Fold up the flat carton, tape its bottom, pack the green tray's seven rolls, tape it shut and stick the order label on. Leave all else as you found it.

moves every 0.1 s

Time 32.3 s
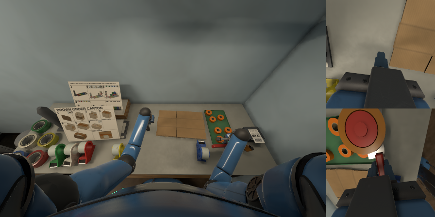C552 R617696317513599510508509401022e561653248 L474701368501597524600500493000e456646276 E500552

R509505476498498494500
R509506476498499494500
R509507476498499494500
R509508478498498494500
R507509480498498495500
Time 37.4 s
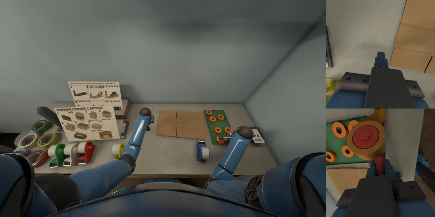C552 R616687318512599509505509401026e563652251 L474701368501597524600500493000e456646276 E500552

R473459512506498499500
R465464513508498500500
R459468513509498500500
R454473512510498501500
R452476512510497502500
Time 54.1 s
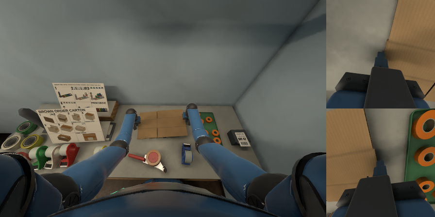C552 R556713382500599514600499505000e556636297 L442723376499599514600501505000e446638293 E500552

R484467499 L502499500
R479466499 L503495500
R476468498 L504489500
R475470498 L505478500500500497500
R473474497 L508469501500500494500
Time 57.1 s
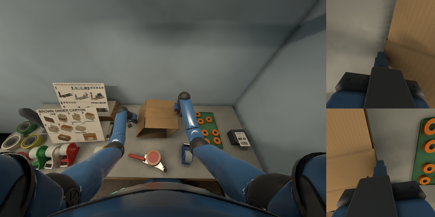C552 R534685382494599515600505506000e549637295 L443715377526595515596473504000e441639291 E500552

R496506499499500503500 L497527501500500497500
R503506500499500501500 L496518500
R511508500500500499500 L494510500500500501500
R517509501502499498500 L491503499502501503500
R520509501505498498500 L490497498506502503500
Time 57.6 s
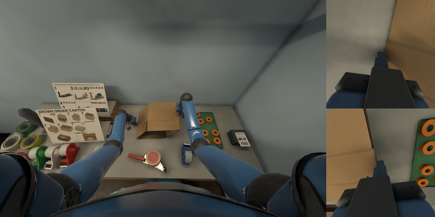C552 R539687381495599516600504507000e551638293 L439722376526595517596473503000e439638292 E500552

R517508501509496502500 L491492495510503500500
R513507501512494506500 L493488493513504497500
R511507501513493508500 L494486492516505495500
R511507502514493509500 L495485491517505495500
R510507502514493510500 L497485491517504495500
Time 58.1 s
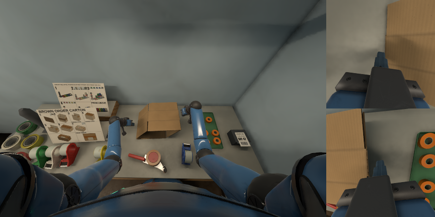C552 R546691383479591537597514521000e557644283 L436715372534585540594469487000e439646276 E500552

R508507501514493510500 L499484492517504494500
R506507500514494509500 L501484493518505494500
R504506499515494509500 L503484493518505495500
R501506497515493509500 L506486494517505495500
R498506495514493509500 L509487495517505495500
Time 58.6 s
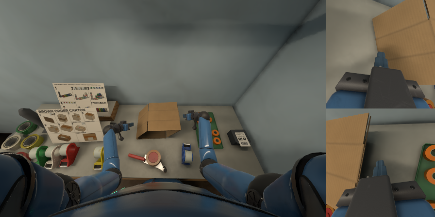C552 R548695382459573555590523538000e561648272 L438706369546565561589467468000e441651262 E500552

R493507495514493510500 L511489497517506495500
R489508494514492510500 L513491500517506495500
R485508492514492509500 L515494503517506495500
R482508492514493509500 L516497505516506495500
R479509492514494510500 L519502509516505495500
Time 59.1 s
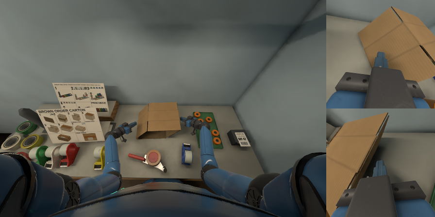C552 R540699378439547564579526556000e561650265 L446703370558539572581473449000e442651259 E500552

R478510493514495510500 L520505511515503496500
R478511495513497508500 L512504508509501498500
R480511498510498506500 L504501503
R488507499506499504500
L500500499
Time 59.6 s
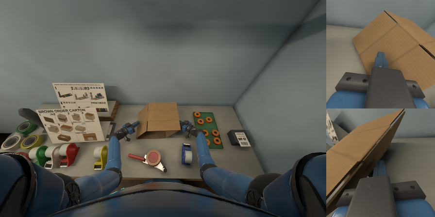C552 R531705376432528568573524564000e560650267 L450704372560529574580476444000e441650263 E500552

hold
hold
hold
hold
R492503499499501500500 L505503500500501499500
R483505497 L509506499
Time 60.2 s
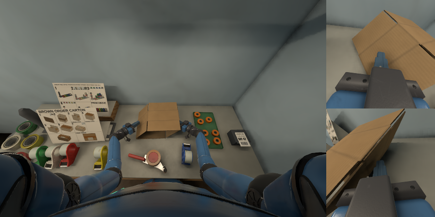C552 R530705376432528568573524563000e560650267 L451705372561529574579476444000e441650263 E500552

R482504497 L511505499
R486500498499500499500 L512501499499501500500
R489489498494500499500 L511491499494502499500
R491479497489499499500 L511480498489502499500
R495473497487498499500 L509472499487502498500
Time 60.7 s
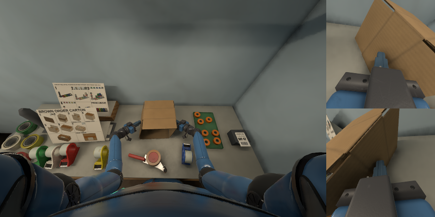C552 R524701375433534566574529560000e558651262 L454701372561534571579472446000e443651260 E500552

R498471498486499500500 L506470499486502498500
R499471497484499500500 L505471497484502498500
R499473495483498500500 L505472497483502498500
R499475495483498501500 L506475497483503497500
R500479495482498502500 L506479496483503497500
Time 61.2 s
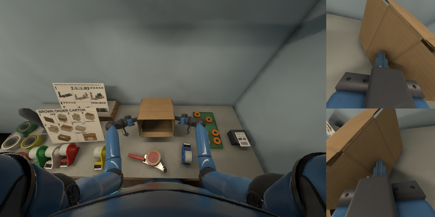C552 R525686373432552552574545550000e559651263 L455686371564551557577454455000e443651262 E500552

R501482494482498502500 L506482495482503497500
R501485493481498502500 L507484495481503497500
R501487492481499502500 L507487495482503496500
R501488492482499502500 L507489494482503496500
R501491491482499503500 L507491493482503496500
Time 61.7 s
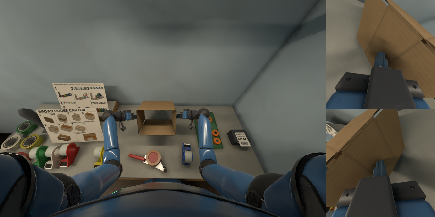C552 R527678369430564531571562532000e560648272 L457678368569563534572437470000e440648272 E500552

R501492491481499503500 L507492493481503496500
R501495492481499503500 L507495493481502497500
R502497492482499503500 L507496494482502497500
R502499492482500503500 L507499494482502496500
R501500492481500503500 L507501494481501496500
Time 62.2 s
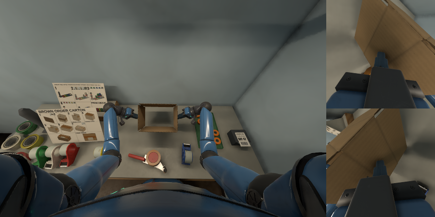C552 R529676365427567508568573509000e562644281 L460676365574567509567427492000e438643282 E500552

R500503493481500503500 L506503494481501497500
R500506493482500503500 L505506495482501498500
R500510494482500502500 L505510495482501498500
R499513495481500501500 L505513496481500498500
R499515496482500501500 L504515497482500499500
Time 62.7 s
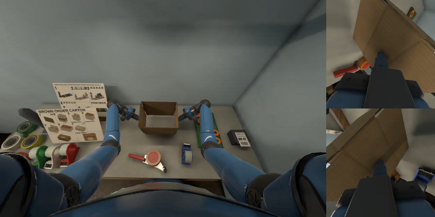C552 R530680362424563485565574482000e564639292 L461681362576563486564426518000e436637294 E500552

R501515497484501501500 L503515497484500499500
R510509499 L497511497490500500500
R520500501499501499540 L491505498
R526491504505502496540 L486501499500500500500
R527485506509503493540 L486499499498498501500
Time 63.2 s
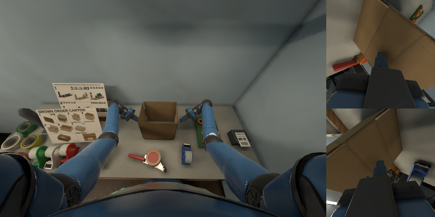C552 R538683362425562480566570473000e567635296 L458685361577559476564429529000e433631300 E500552

R524480508512503491540 L491499499483487506500
R520475509513504490540 L497499500467474511500
R515473509513504489540 L500500500460469513500
R510471507513504489540 L500500500459468513500
R504469505513503489540 L500500500459468513500
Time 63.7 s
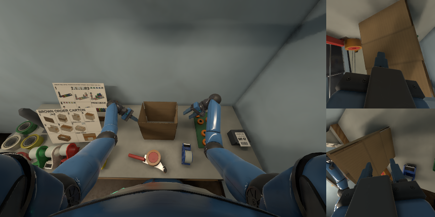C552 R548669367438578502577562484059e567640289 L456685362577560476547473584000e432630301 E500552

R498469503513503489535 L498498501462469512500
R492469501513503489500 L492486507478475505500
R487470500513502489500 L486473513497481499500
R483473497512502488500 L485466513505484497500
R479477494512502487500 L488464510506484496500
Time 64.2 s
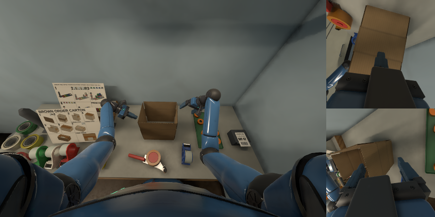C552 R543653368457587526589546493094e561643284 L451675366581559492506505600000e430634296 E500552

R476483492511501486500 L494464506505484496500
R475488490510501486500 L503467502504485495500
R476493488508501485500 L514475499502487495500
R477498486507500484500 L522484498501490496500
R479504486507500485500 L517492499
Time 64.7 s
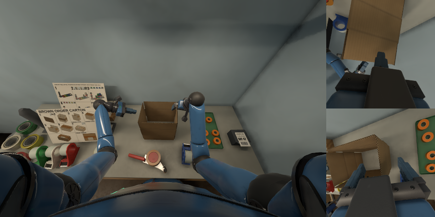C552 R530647362483589542598520498094e551646277 L454660368583553517480500598000e434642284 E500552

R482509486507500486500
R486514488505499488500
R490517490503499490500
R495512494502499494500 L500500499
hold
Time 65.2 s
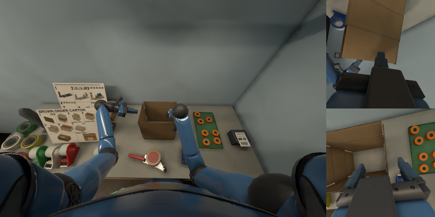C552 R523654356501587550600499499094e548649267 L456659367584552518479500598000e435642283 E500552

hold
hold
hold
hold
hold
